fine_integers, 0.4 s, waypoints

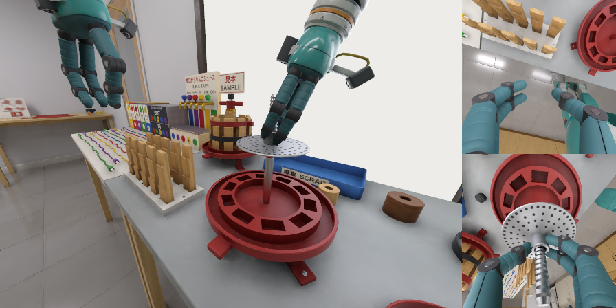R 464 98 198, -9 36 -93, -98 -18 3, 17, tips 0 -17 144, 12 18 146, -12 16 145. L 338 354 254, 0 0 -100, 0 -100 0, 40, tips 0 29 145, 12 -28 146, -12 -28 146. Base. Head 27 20. Camera 191 42 253, 84 43 -34, 45 -89 0
46391,9761,19762,-22135,18497,4488,1746,0,-1739,14373,1152,1796,14553,-1151,1637,14532,33757,35364,25392,31400,-40,36,3965,0,2912,14528,1151,-2763,14629,-1152,-2763,14629,0,0,0,4702,3464

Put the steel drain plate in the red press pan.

46288,9726,11691,-22131,18494,4500,291,0,981,12967,1151,-618,13498,-1151,-541,13539,33706,35358,25422,31404,-40,43,3989,0,2944,14534,1152,-2756,14622,-1151,-2756,14622,-26,-17,-2,4701,3459
